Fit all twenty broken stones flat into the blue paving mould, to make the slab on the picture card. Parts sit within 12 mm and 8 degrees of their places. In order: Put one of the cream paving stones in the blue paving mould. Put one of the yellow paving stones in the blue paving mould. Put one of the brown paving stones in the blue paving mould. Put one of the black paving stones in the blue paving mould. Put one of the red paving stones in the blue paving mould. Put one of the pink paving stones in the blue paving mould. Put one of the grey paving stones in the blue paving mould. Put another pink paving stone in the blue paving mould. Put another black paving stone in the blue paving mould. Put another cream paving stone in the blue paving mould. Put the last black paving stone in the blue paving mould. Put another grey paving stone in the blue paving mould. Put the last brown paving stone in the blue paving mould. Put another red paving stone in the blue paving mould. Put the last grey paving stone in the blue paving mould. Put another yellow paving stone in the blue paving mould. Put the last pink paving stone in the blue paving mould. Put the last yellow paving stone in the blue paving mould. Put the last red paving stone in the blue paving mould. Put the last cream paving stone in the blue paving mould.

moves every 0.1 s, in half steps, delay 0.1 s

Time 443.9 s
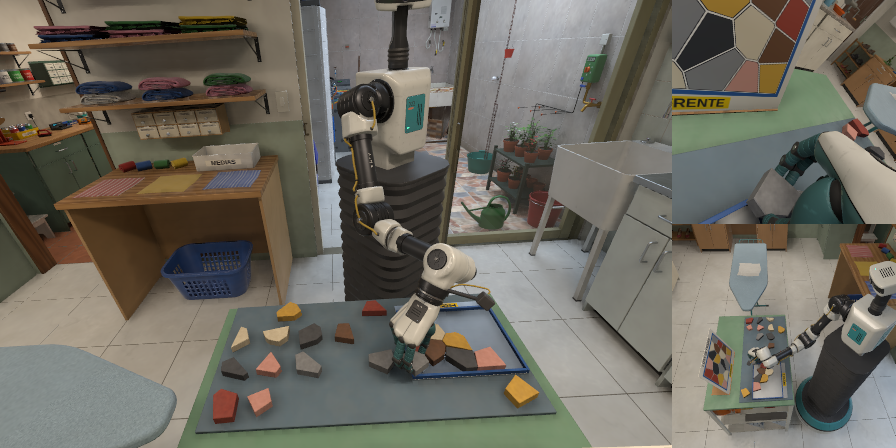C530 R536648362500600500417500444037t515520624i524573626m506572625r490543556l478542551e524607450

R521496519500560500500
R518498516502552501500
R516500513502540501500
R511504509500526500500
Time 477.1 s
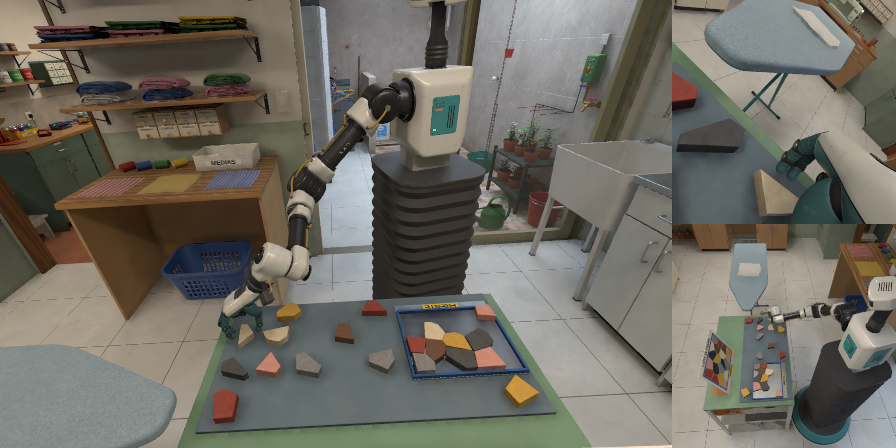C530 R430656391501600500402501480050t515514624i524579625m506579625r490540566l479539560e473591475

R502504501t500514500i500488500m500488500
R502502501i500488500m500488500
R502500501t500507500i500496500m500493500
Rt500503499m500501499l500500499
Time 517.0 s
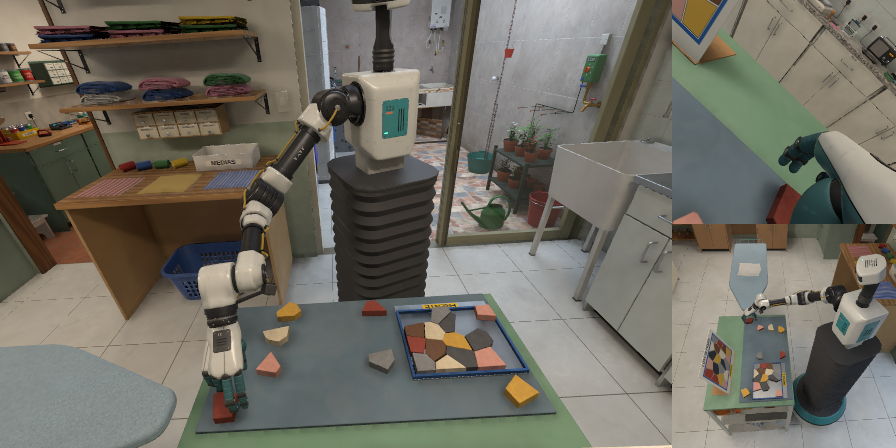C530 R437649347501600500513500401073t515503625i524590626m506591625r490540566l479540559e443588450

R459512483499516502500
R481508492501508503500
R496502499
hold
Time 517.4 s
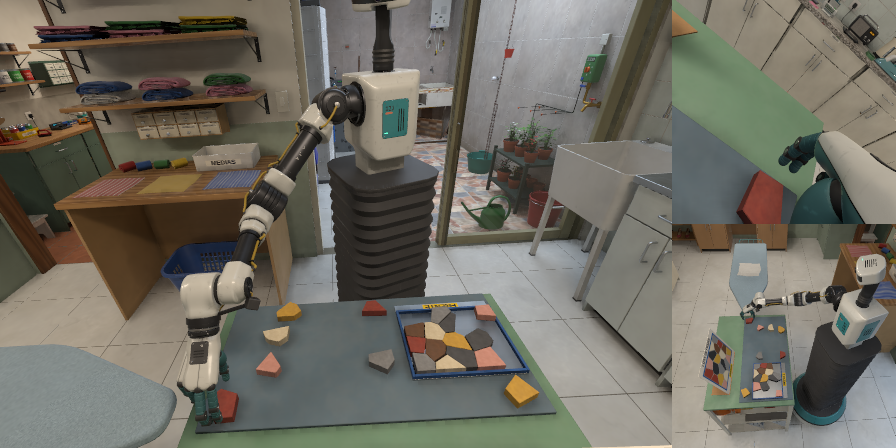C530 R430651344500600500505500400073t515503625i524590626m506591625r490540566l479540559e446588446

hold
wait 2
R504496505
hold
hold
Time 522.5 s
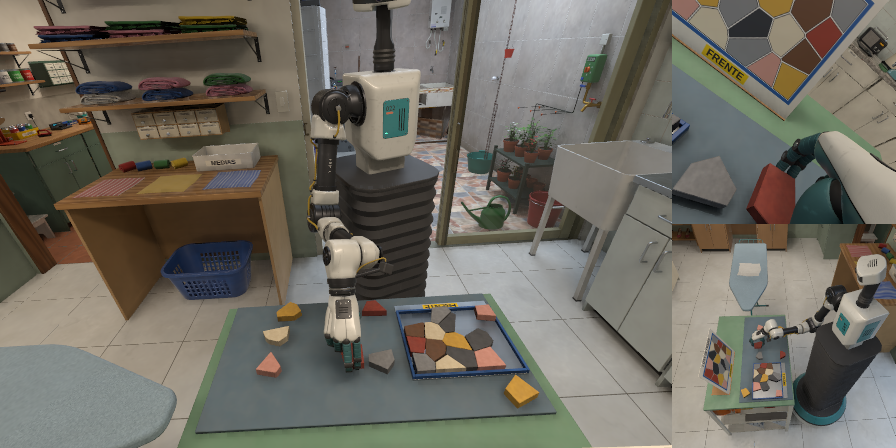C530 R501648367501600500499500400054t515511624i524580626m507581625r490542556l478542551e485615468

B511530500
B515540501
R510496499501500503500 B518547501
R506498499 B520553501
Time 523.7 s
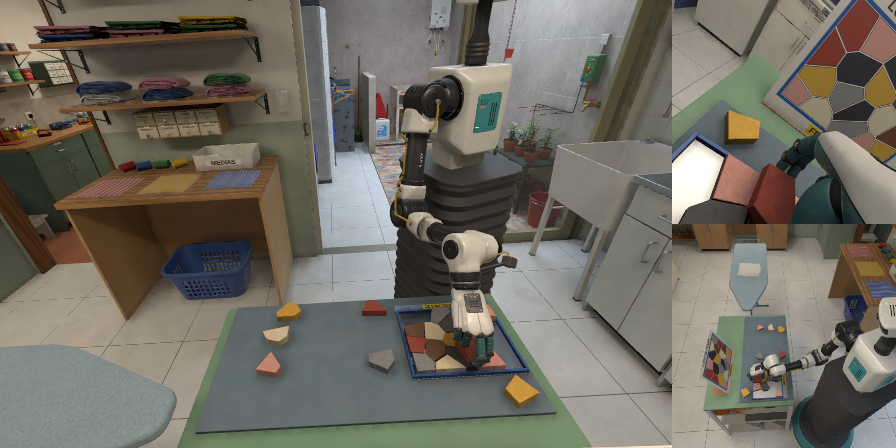C530 R575648367500600500500500400054t515511624i524580626m507581625r490542556l478542551e557615468

B514538501
B511529500
B507520500
B503509500
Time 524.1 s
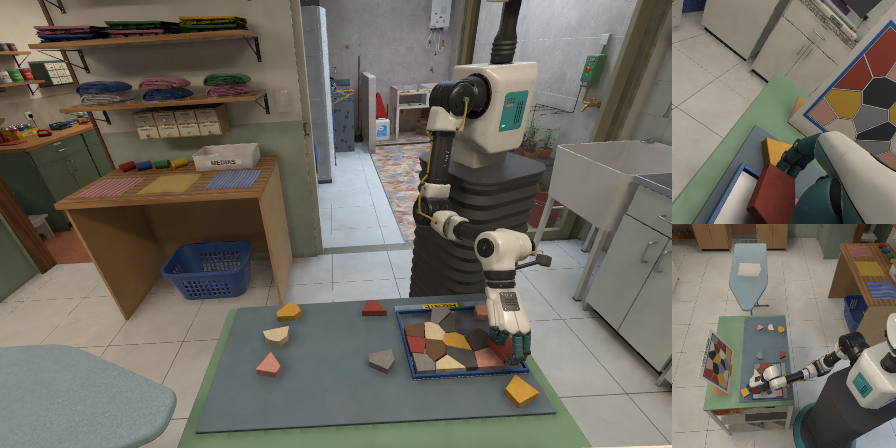C530 R589648368500600500500500400054t515511624i524580626m507581625r490542556l478542551e571615469

hold
hold
hold
hold
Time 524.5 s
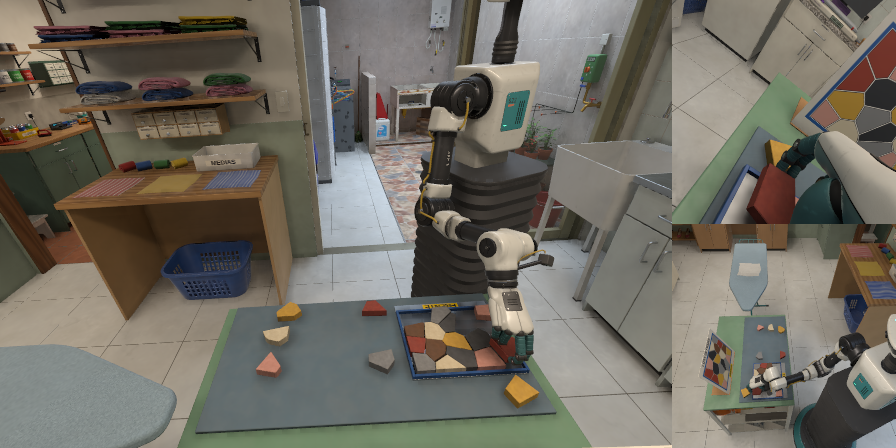C530 R588649368500600500500500400054t515511624i524580626m507581625r490542556l478542551e571615469

hold
hold
hold
hold
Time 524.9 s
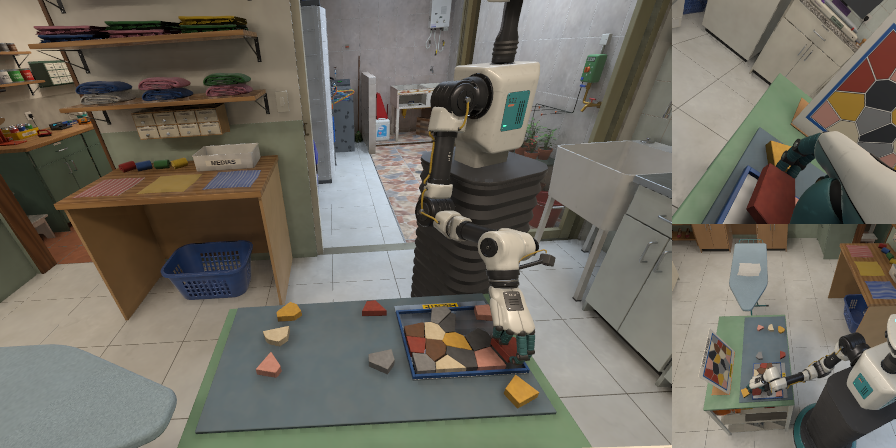C530 R589648368500600500500500400054t515511624i524580626m507581625r490542556l478542551e572615469

R507500504500502500500
R513504506
R513506506498502499500
R508506503
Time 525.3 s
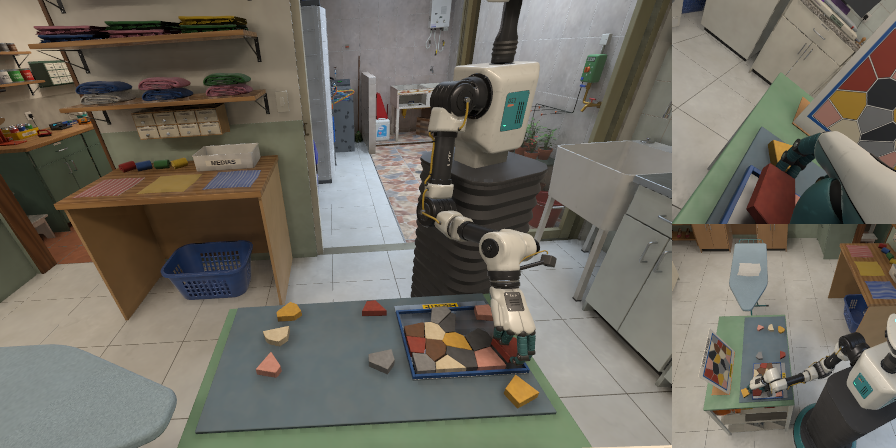C530 R591650368500600500499500400054t515511624i524580626m507581625r490542556l478542551e574615470

R502508501
R499510502
R498512503
R498512503
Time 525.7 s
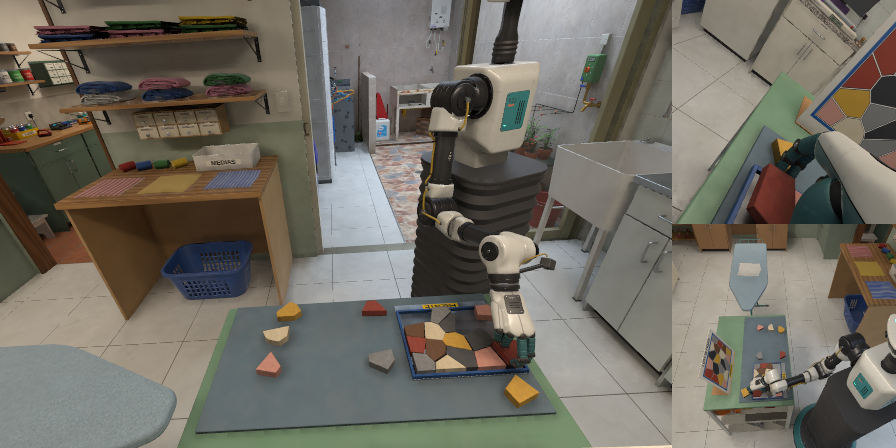C530 R590652368501600500499500400054t515511624i524580626m507581625r490542556l478542551e574615470

R499510502
R502510501
R502510501
R502508501t501511499i500496499m499494499
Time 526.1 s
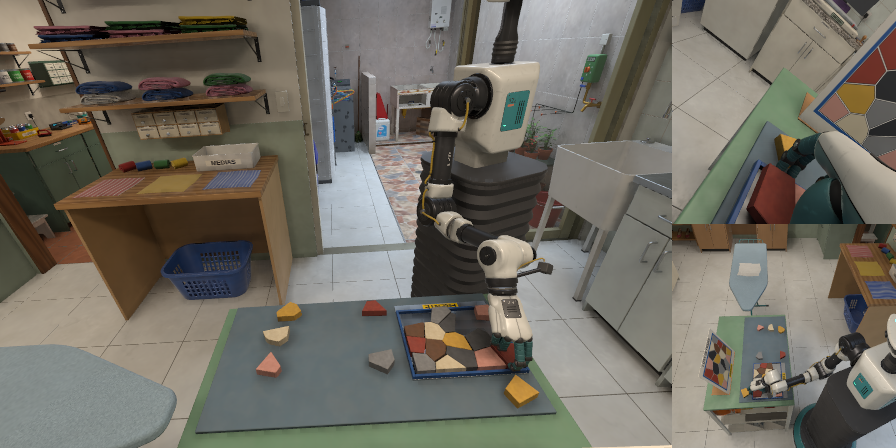C530 R590655368501600500499500400054t515511624i524580626m507581625r490542556l478542551e574615471

R502504501t500504500i500499500m500498500
R502502501t500499500i500501500m500501500
Rt500497500i500503500m500503500
Rt500495500i500505500m500505500
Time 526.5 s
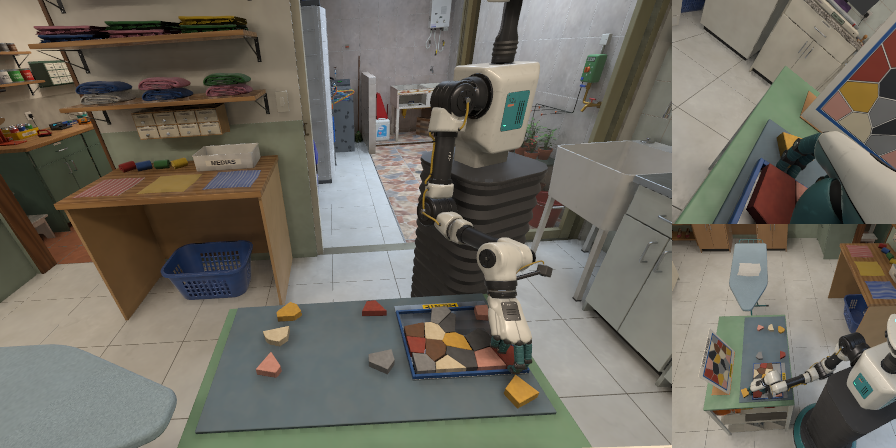C530 R590656368501600499499499400058t515509624i524582625m506582625r490542556l478542551e574615471

Rt500495500i500507500m500507500r500500503l500499501
Rt500497500i500505500m500504500r500499504l501498505
Rt500499500r500498507l500499504
R501488503t500501500i499500500l500499503
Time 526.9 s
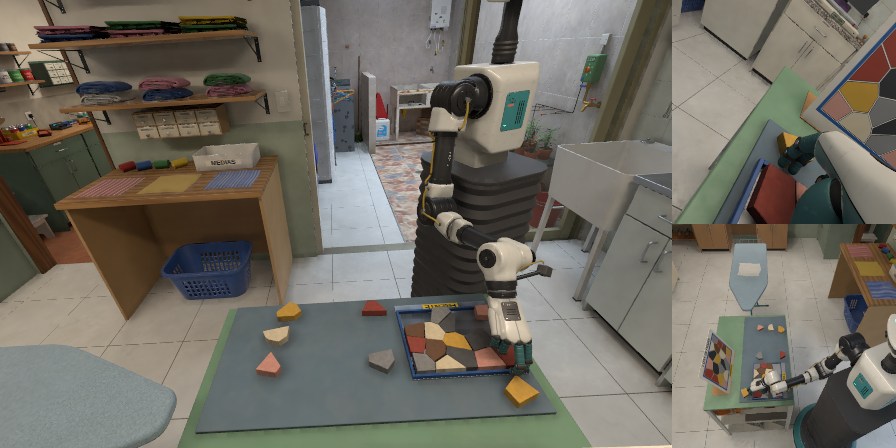C530 R590657368501600500499500400068t515505624i524588625m506588625r490541561l479540555e574615471

R501470503r500499505l500500502
R494456501499504502500t500497500i500503500m500503500r500500502
R486452500501512503500r500500502l501500502
R466464501502524501500i500503500m500503500
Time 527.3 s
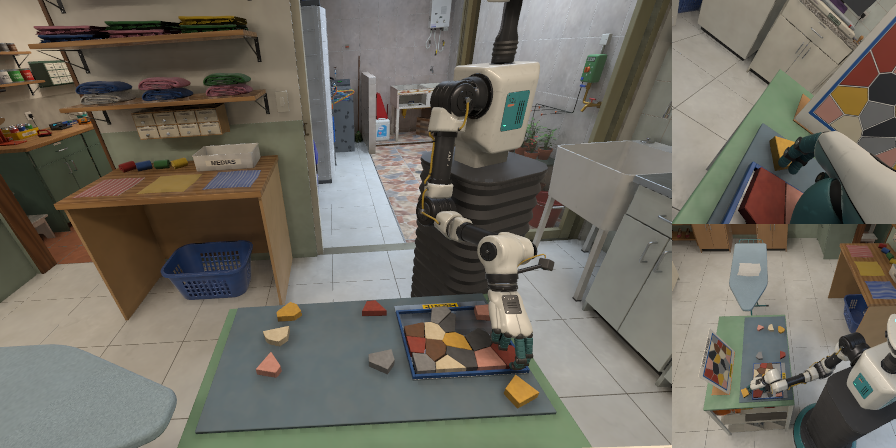C530 R589650368500600499495499400072t515503624i524590625m506590625r490540565l478540557e573615470

R441480502501538498500l500500502
R420494503500550500500
R408498502500558500500
R403498502502564501500
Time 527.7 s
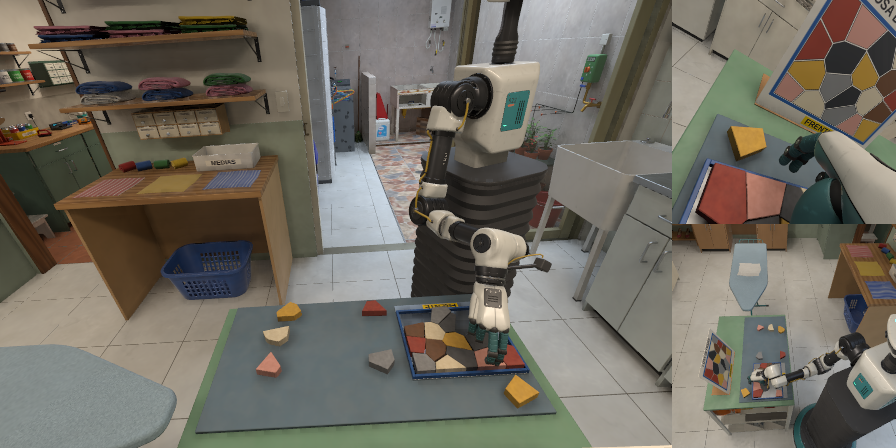C530 R573648369501600500463500407074t515502624i524591625m506591625r490540566l478540559e564614469

R403496502501564503500l501499501
R403496502499564502500
R403496502499564502500
R401496502500564500500
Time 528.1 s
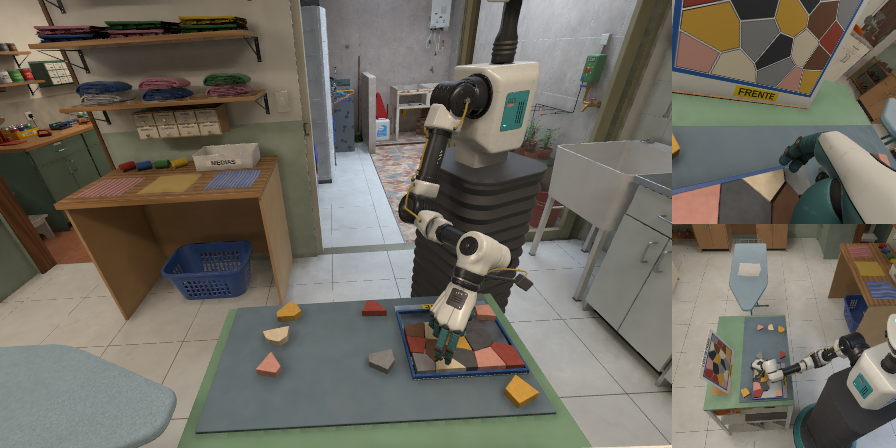C530 R553647369500600500425500434074t515502624i524591625m506591625r490540566l479539560e556610465

R402496503502564501500
R402496503502564501500
R402496503499564502500
R408500502499560502500
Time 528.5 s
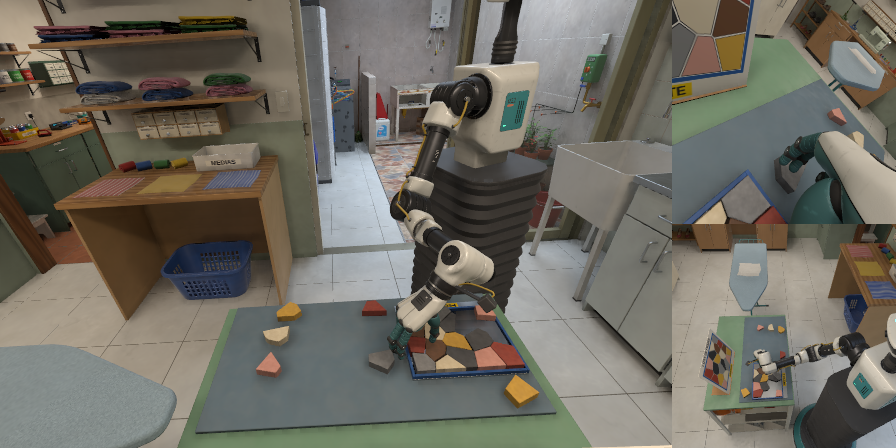C530 R532648369500600500403500474074t515502624i524591625m506591625r490540566l479539560e549604457

R421508504502552501500
R441510502502540501500
R463510502499526502500
R483506501499512502500
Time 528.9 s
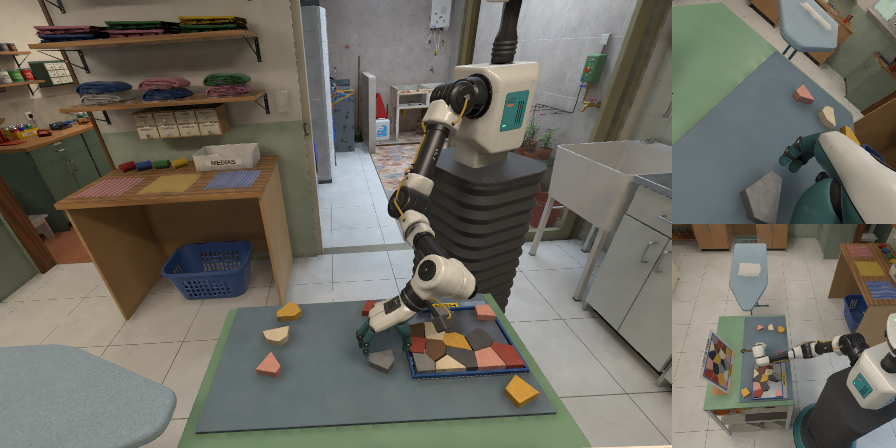C530 R518650369500600500400500504074t515502624i524591625m506591625r490540566l479539560e547600450

hold
hold
R502496504500500500500
hold
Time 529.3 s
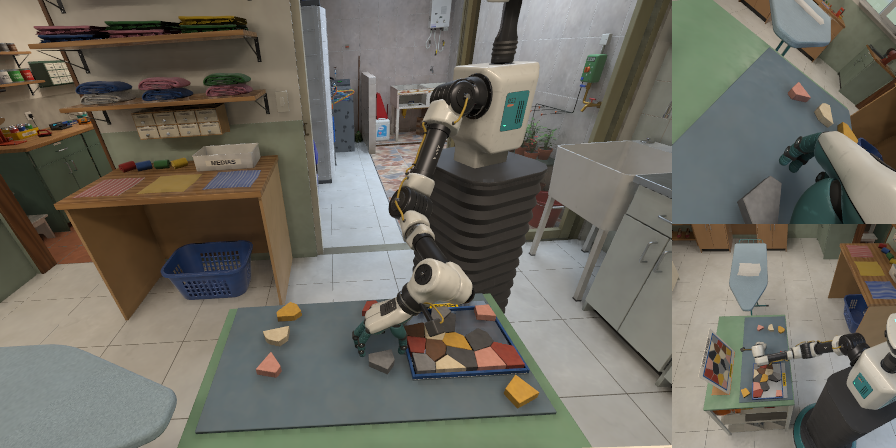C530 R517651369500600500400500506074t515502624i524591625m506591625r490540566l479539560e548600450

hold
R502508501
R502520501
R502524501
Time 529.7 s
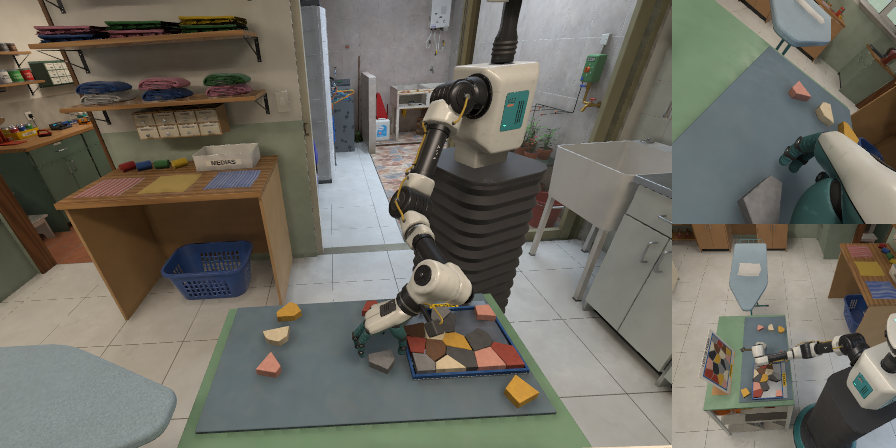C530 R517653370500600500400500506074t515502624i524591625m506591625r490540566l479539560e549600449

R502520501
R501516503500502500500
R501512503t500506500i500494500m500494500
R502506501t500512500i500488500m500488500
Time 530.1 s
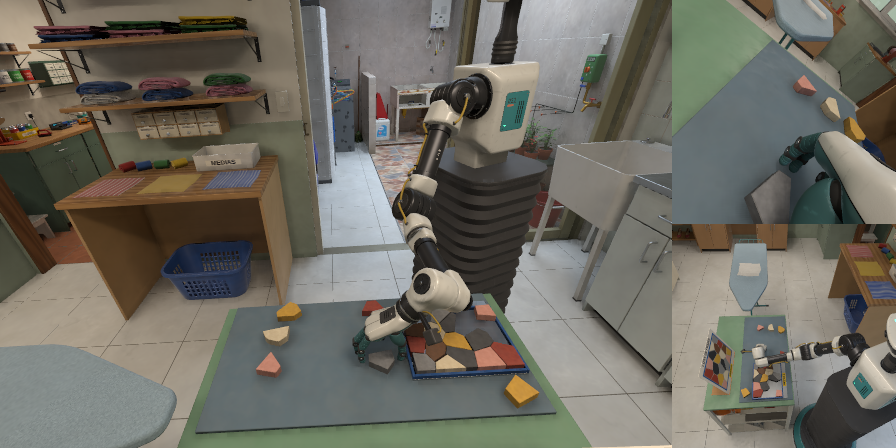C530 R517657369500600500400500507072t515503624i524590625m506590625r490540566l479539560e551601449

R503502502m500488500
Rt500510500i500494500m500494500
Rt500502500i500500499m500500499l500500499
Rt501507500i500498500m500497499r500501498l500500498
Rt501512499i499495500m500495499r500500497l501500497
Rt501511499r500500497
